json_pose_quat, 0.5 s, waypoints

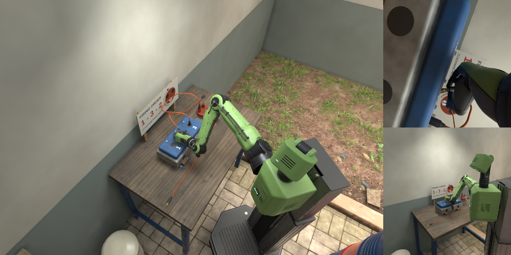R 332 -594 145, -25 -92 -32, 96 -26 1, 0, tips 8 37 104, 18 58 108, 7 46 62, -10 43 56. Base. Camera 551 335 1389, -18 -59 -78, -96 28 1
{"arm": {"position": [0.332, -0.594, 0.145], "rotation": [0.358, 0.647, 0.490, -0.461], "gripper": 0.000, "thumb": [0.008, 0.037, 0.104], "index": [0.018, 0.058, 0.108], "middle": [0.007, 0.046, 0.062], "ring": [-0.010, 0.043, 0.056]}, "base": [0.000, 0.000, 0.000]}

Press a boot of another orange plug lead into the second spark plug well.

{"arm": {"position": [0.327, -0.590, 0.133], "rotation": [0.356, 0.646, 0.494, -0.459], "thumb": [0.020, 0.057, 0.091], "index": [0.023, 0.036, 0.092]}}
